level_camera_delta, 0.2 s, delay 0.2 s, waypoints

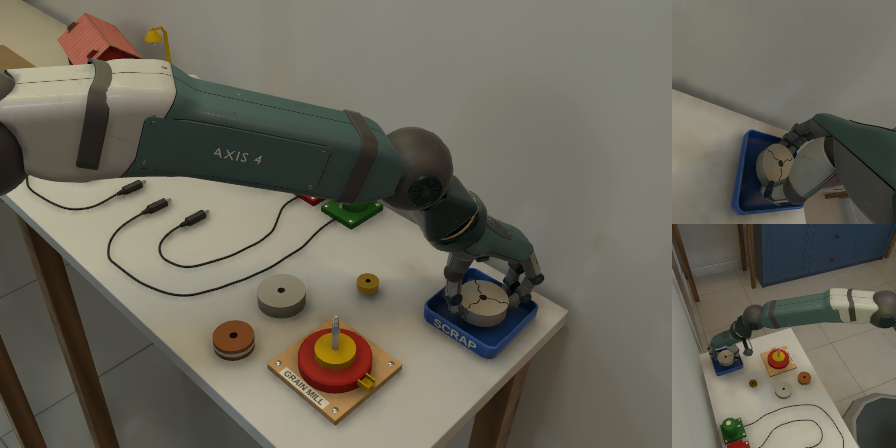R 179 544 563, 0 100 0, 96 0 27, 50, tips 15 14 124, 24 79 125, 6 79 125. Base. Camera 577, 1 61 79, 100 -2 0

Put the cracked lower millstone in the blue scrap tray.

R500512500500500500487t500502500i500499500m500499500 B500500500
